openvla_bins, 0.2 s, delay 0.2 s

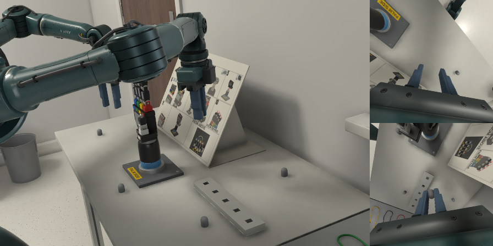R 36 -25 1088, 12 93 35, 41 -37 84, 15. L -227 -61 1387, 10 93 35, -81 -13 57, 40. Base. Camera 567, -10 -93 -36

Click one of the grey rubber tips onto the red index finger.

108 101 128 131 155 138 23 128 128 128 128 128 128 92 128 128 128
